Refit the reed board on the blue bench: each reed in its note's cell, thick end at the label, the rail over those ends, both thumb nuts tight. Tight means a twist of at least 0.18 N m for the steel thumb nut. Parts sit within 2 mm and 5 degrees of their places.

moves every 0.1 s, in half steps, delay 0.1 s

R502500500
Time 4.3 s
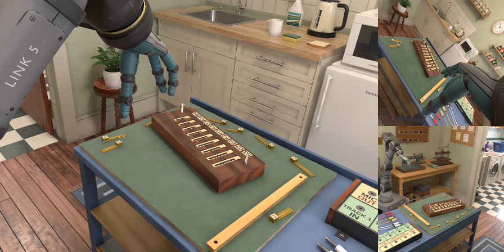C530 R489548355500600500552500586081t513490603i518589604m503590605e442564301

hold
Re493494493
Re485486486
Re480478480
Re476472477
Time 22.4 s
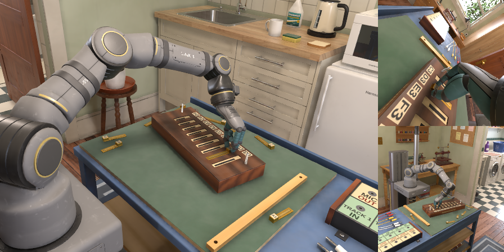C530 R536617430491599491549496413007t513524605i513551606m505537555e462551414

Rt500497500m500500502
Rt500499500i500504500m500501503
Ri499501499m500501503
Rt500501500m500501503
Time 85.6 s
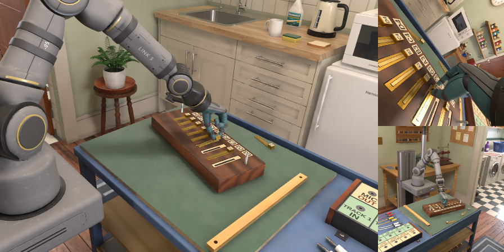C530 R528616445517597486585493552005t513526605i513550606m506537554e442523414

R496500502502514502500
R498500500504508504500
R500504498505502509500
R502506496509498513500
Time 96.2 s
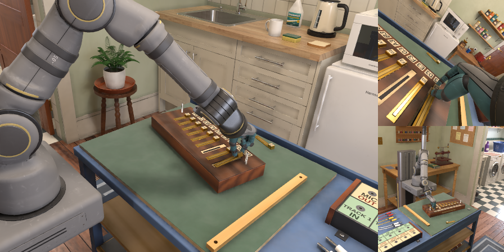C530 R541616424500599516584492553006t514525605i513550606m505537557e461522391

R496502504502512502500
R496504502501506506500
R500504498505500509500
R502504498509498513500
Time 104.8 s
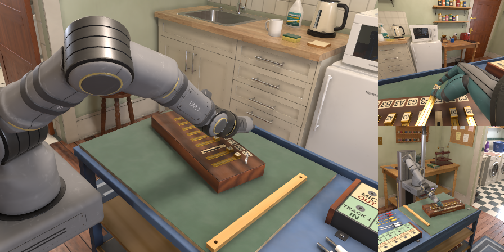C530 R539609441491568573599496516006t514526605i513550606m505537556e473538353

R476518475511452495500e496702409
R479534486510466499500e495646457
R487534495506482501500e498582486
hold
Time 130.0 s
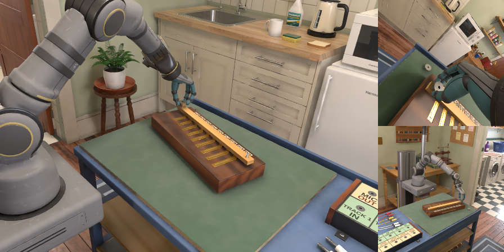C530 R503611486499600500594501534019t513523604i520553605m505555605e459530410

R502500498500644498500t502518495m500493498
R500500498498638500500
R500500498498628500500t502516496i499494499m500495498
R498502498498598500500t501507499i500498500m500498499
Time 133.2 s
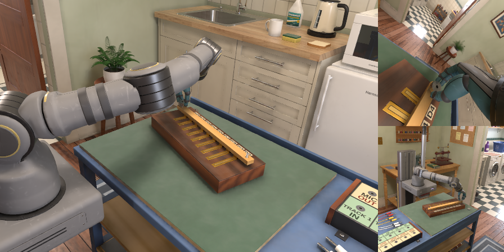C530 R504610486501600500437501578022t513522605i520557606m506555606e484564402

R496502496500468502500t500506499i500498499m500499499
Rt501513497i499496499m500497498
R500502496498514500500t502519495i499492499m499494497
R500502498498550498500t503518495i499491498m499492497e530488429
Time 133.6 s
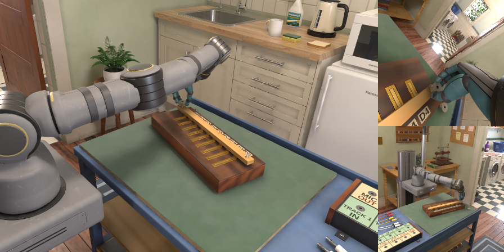C530 R503610486500600500422500563020t512523605i520556605m506554605e482566407

R500502498500588498500
R498500498500616498500
R498500500502632500500
R496502500502640500500
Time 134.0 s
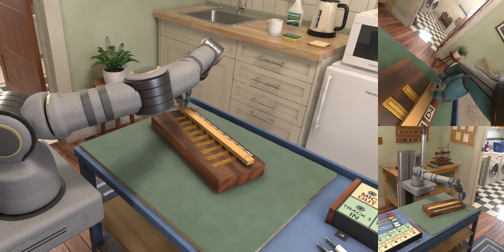C530 R503611486501600499451501587018t512524605i520555605m505553605e486562394

R494504499502642500500
R494506499502640500500e394342547
R496504500504638502500
R498502500504638500500
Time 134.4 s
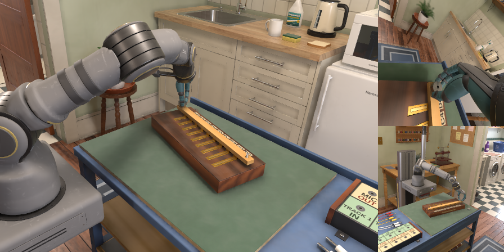C530 R503611486501600498527502596018t510523605i520554605m505553605e478539390

R500500500504640498500t507517494
R502500500502644498500
R502500502502644496500e456526592
R502500502500644496500
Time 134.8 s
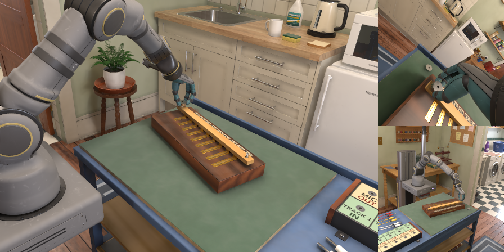C530 R503611486499600500592501540018t510524604i520555605m505553605e459529408

R500500502498644498500
R500502502498640498500
R500502502498634500500t506517495i499494498m500495498
R500502502500606500500t503508498i499497499m500497499
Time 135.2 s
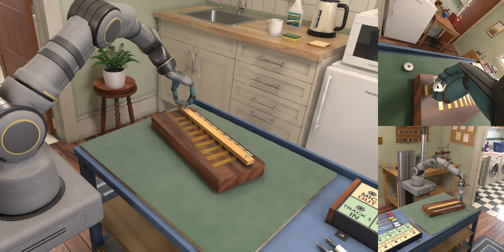C530 R503611486500600500596500471018t510523604i520554605m505553605e457538420

R500502500500568500500t501500500i500501500m500499500
R500502500500534500500t501498500i500501500m500501500
Rt501498500i500501500m500501500
Rt501498500i500502500m500502500
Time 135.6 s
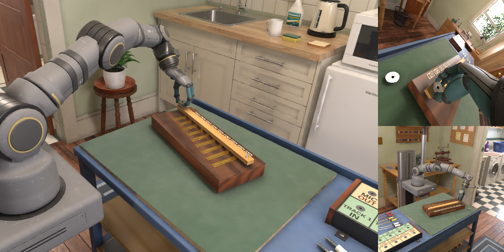C530 R503611486500600501571500430022t509521604i520556605m504555605e455552430

Rt501496500i500504500m500503500
Rt501495500i500507500m500507499
Rt502496500i500505500m501507499
Rm501505500
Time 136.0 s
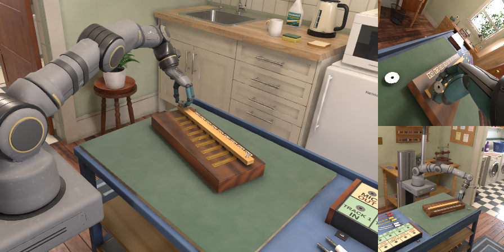C530 R503611486500600500571500429029t510518604i520559605m504559605e455553430

R502498498500488500500
R502498498500452500500m500500501e510440465
R500496498500414500500t501500500
R498496498500384500500
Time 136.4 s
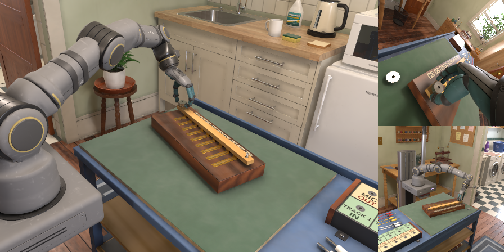C530 R503611486500600500579500439035t512516604i520562605m505563605e456546426

R498496498500368500500
R498498498500360500500e510410405
R496500498500356500500
R496500498500356500500
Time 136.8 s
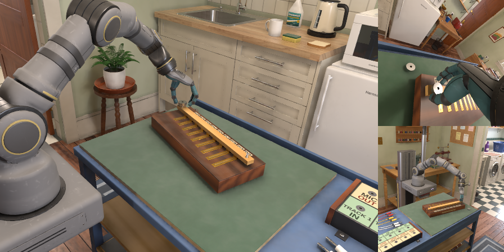C530 R503611487500600500600500498034t513516604i520562605m505563606e457533415

R496502498500356502500e550482409
R498502498500358502500
R500500498502360500500
R504496500504362500500
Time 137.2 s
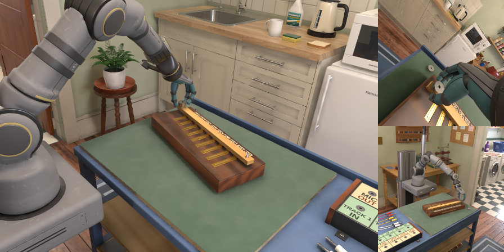C530 R502612486500600498563502578034t513516604i520562605m505563606e468530397

R508490501504360500500t500501500i500499500m500498500
R510490501504358502500t500504500i500495500m500495500
R508492497504358504500m500495500e563662517
R504498496504362504500t500504500i500495500m500494500
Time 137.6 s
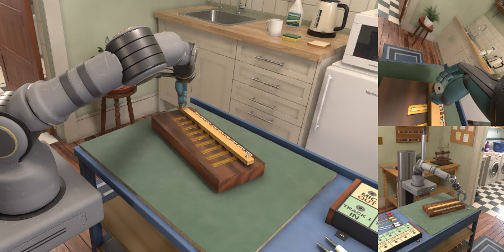C530 R503610486502600498489502599030t513518604i520560605m505560606e485554389

R502502496502368502500t500503500i500495500m500494500
R500504498502392502500t500503500i500495500m500494499
R496504498500430502500t500504500i499500500m500497500
Rt500502499i499499499m500499499
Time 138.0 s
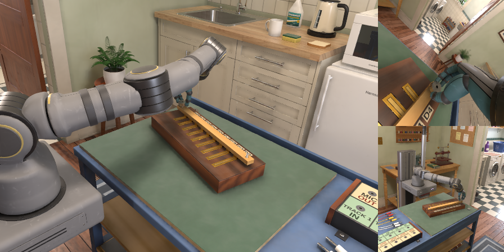C530 R503610486501600500432500573022t513520604i520556606m505554606e484565401

Rt500508498i499496499m500497499
R500500498500514500500t501513496i499493498m500494497
R502500498500552498500t501515496i499492498m500493497
R500500498500588498500t502515496m500493497e538462389
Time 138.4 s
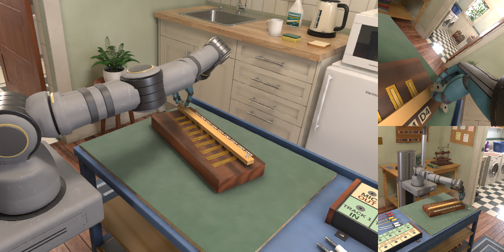C530 R503611486500600500423500564020t512522604i520555605m505553605e482567407

R500500498500616500500t502512497i500494498m500494498
R498500498502632500500t502510498i500494499m500495499
R498500498502640500500t502512497m500494498
R496504498502642500500t502514496i499493498
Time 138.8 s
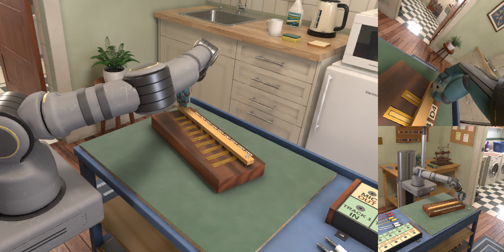C530 R503611486501600499469502595019t512522604i520554605m505553605e486558390

R496504498502638502500t502516496m500493497e394342549
R498504498504638500500t503515496
R498500498504638500500t505515496e377410596
R500498500504642498500
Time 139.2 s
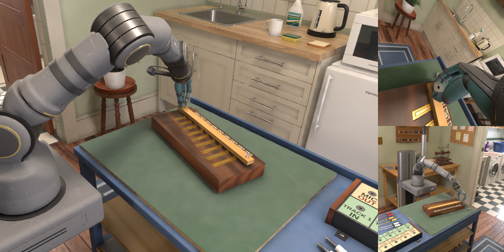C530 R503611486500600498553502585018t510523604i521554605m505554605e467529398

R502498500502642498500
R502498502500644496500
R500498502500644496500
R500500502498644498500e488578597
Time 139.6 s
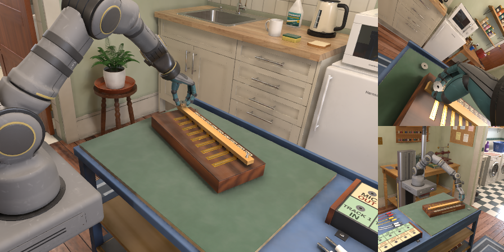C530 R503611486499600500598501521019t512523604i521554605m506553605e457530412

R500500502498640498500t505515496
R500500502498634500500t505514497m499493498
R500500502498606500500t502506499i499498499m500497499
R498500502498568500500t500501500i500501500m500501500
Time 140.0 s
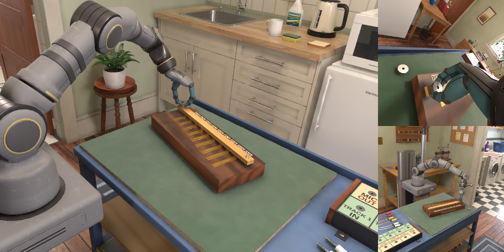C530 R503611486500600501589500454019t511522604i521553605m505553605e456542424

Rt501499500i500501500
R498500500500512500500t501498500i500502500m500501500
Rt502498500i500502500m500501500
Rt501496500i500504500m500503500
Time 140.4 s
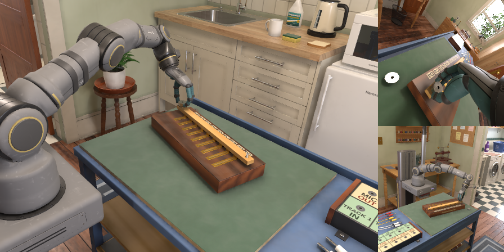C530 R503611486500600500571500430024t511520604i520556605m505556605e455552430

Rt501496500i500506500m500508499
Rt501497500m500508499
Rm500504500
R502500498500492500500i500502500
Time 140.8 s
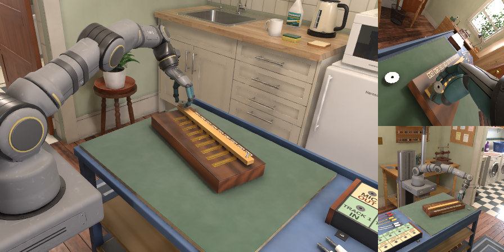C530 R503611486500600500571500429034t512516604i520561605m505563605e455553430

R502498500500458500500
R502496500500420500500
R500496498500386500500e508386420
R498496496500368500500
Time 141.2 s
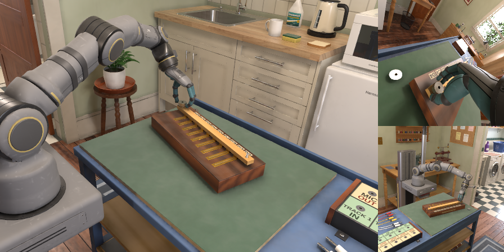C530 R503611487500600500587500450035t512516604i521563605m505563605e456541423

R498498496500360500500
R496500498500356500500
R496502498500356500500e526452408
R496502498500356502500
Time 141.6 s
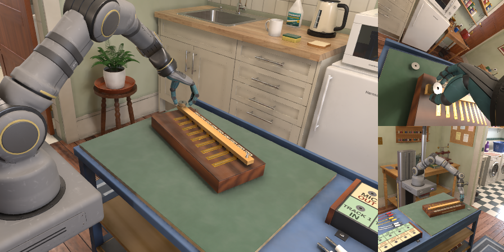C530 R503611486500600500599500516035t512516604i521563605m505563605e457530412

R498502498500358502500
R500500500500360500500
R504496500502362500500e634610398
R506492501504360500500t501501500m500499500
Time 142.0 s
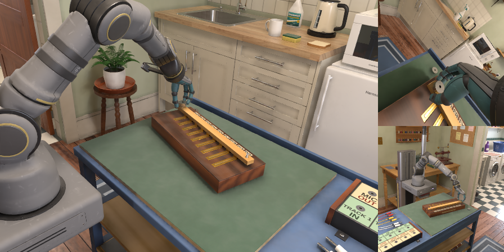C530 R502612486500600497548502587035t512516604i521563605m505563605e473533393

R510488499506358503500t501505500i499496500m500495500
R510490497506356505500
R506498497504362504500t500504500m500495500
R502502498502368504500t500504500i500496500m500495500
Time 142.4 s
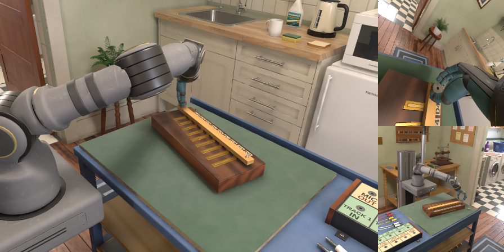C530 R503610486502600499472501596027t513520604i520559605m505559605e486559391

R498504498500388502500m500495500
R496502498500426502500t500503500i500496500m500495500
Rt500502499i500501500m500499499
R498500498500488500500t500509498i500498499m500497498
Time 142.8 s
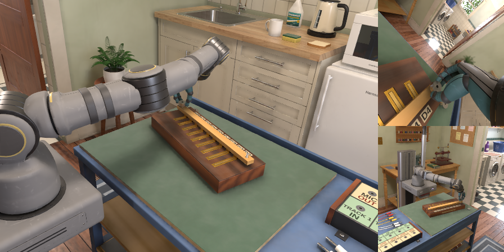C530 R503611486500600500424500565022t513521605i520556605m505554606e482566407

R500500498500510500500t501515496i499495499m500495497
R500500500500548500500t501516496i499494499m500493498e528484431
R498500500500584500500i499494499m500492498
R498500500500614500500t502513497i500495499m500493498
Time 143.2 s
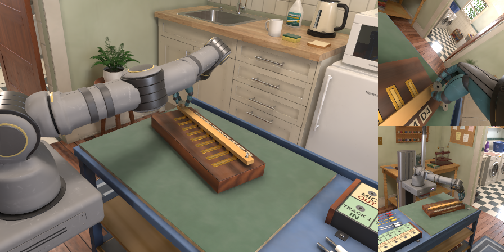C530 R503611486500600500427500568020t512523604i520556605m505555605e483566404

R498500500502630500500t502510497i500496499m500495498e503406400
R496502500502638500500t502513497m499494498
R494504499502640500500t502515496i499496499
R494506499502638502500t502516495i499495498m499493497e394342547
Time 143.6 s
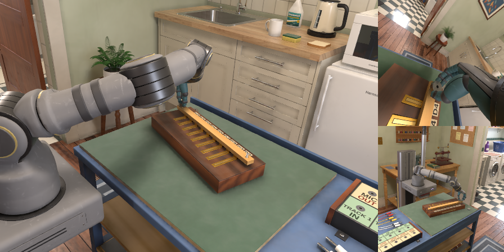C530 R503611486501600499496501600020t513523604i520555605m505554605e482546388

R496504500502638502500
R498502500504638500500e373408597
R500498502504642498500i499494499
R502498504502644496500
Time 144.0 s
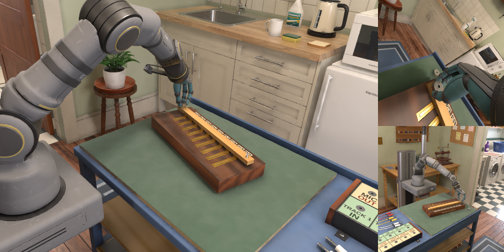C530 R503611486499600499567502574019t512525604i520556604m504555605e463527401

R502498504502644496500
R502498504500644498500
R502500502500644498500
R502500502498640500500
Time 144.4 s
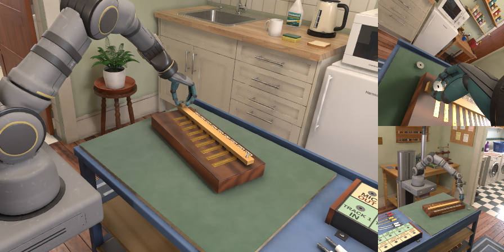C530 R503611486499600501600501503019t512523604i520555605m504553605e456533416

R502500502498636500500t503515496i499496499m500495498
R500500502498610500500t502508498i500498499m500498499
R498500500498572500500t501500500i500501500m500501500
R498500500498536500500t501500500i500502500
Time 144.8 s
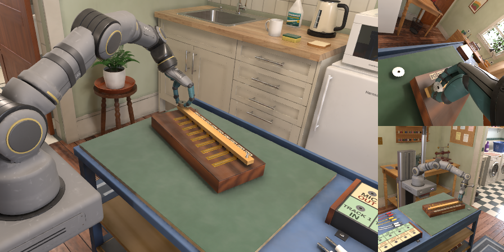C530 R503611486500600501581501441020t511522604i519554605m504554605e455546427

Rt502499500i500502500m500501500
Rt502499500i500503500m500502500
Rt501498500i500504500m500503500
Rt501496500i500505501m500507500
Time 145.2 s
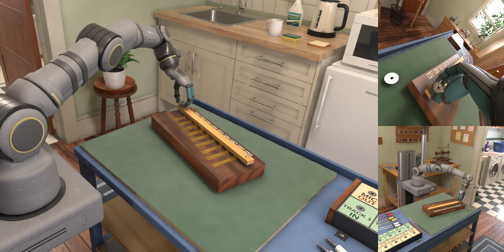C530 R503611486500600500571500429025t512519604i520557605m504556605e455553430

Rm501506500
Ri500503500
hold
R502500500500476500500i500501500e508468481
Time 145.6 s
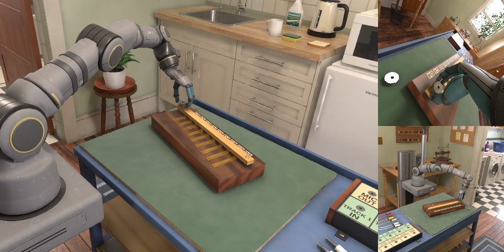C530 R503611486500600500571500429034t513516604i520562605m505562605e454553430

R502498500500438500500
R500496498500400500500
R498496498500374500500
R496498496500364500500e508396404
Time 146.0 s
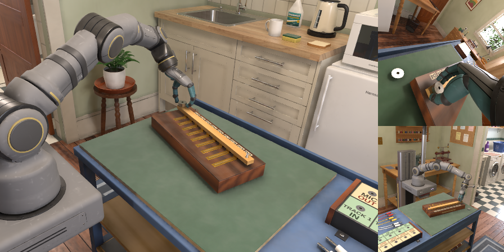C530 R504611487500600500587500450035t513516604i520563605m505563605e456544425

R496500496500358500500
R496500498500358502500
R496500498500356502500
R496502498500356502500
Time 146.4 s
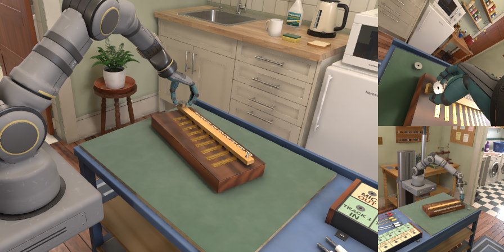C530 R503611486500600500597500526035t513516604i520562605m505563605e457529410

R500502498500358502500e597534400
R502500500502360500500
R506494501504362500500
R510490501506360503500t500504500i500496500m500497500
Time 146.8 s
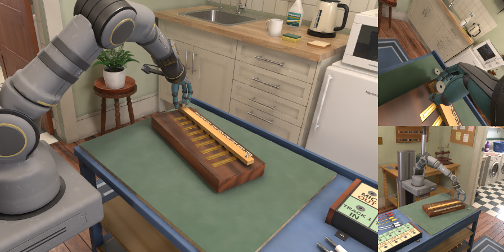C530 R502612486501600497539503592035t513516604i520562605m505563605e475536392

R510490499504358504500t500505500i500495500m500496500
R508494497504358504500i500495500m500496500
R504500496502364504500t500504500i500495500m500496500
R500502498502374502500t500498500i500495500m500496500
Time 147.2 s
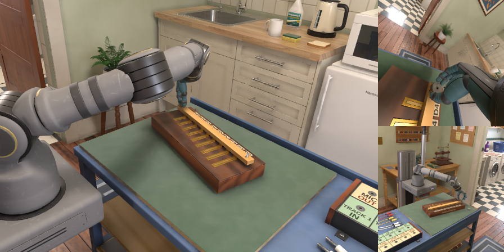C530 R503610486501600499463502593026t513520604i520557605m505559605e486560393

R496504498502406502500i500499500m500496500
Rm500496500
Rm500496500
Ri500501500m500498500
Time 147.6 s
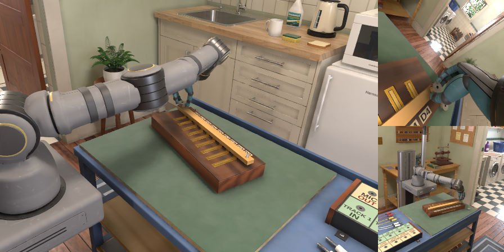C530 R503611486500600500424500565025t513518604i520556606m505555605e482566406

R502500498498528500500t500506499i500496499m500498499e516496460
R502500498498566500500t501512498i499493499m500496498
R502500498500602500500t501517496i499491498m500493497
R500498498502624500500
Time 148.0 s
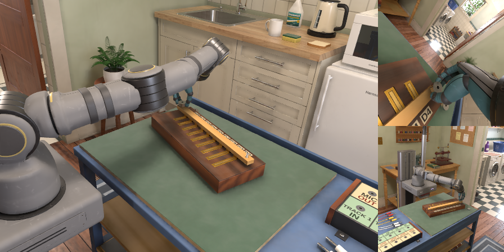C530 R503611486501600499436501577021t513521604i520554605m505554605e485563397

R500500498502636500500t501515496i499491497m499491497e489390414
R498502498502642500500
R496502498502642500500
R498504498502638500500i499493498
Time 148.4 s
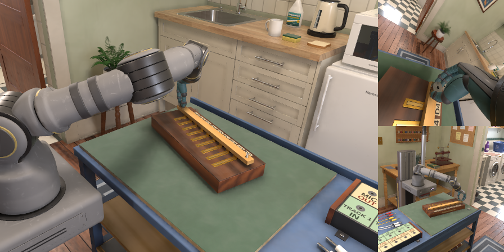C530 R503611486501600498496502600019t512521604i520553605m505553605e484550388

R498502496504638500500
R502498496504640500500e379428598
R502496498504642498500t505514496
R502496498502644498500
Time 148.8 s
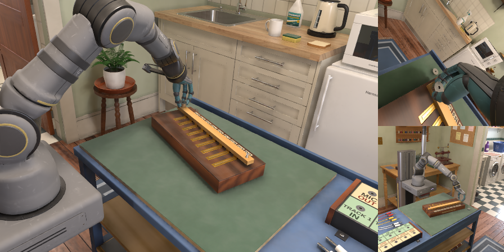C530 R503612486499600499567501574019t511523604i520553605m505555605e464528400

R502498500500644498500
R500498500500644498500e482564593
R500498500498644498500
R498498500498640498500
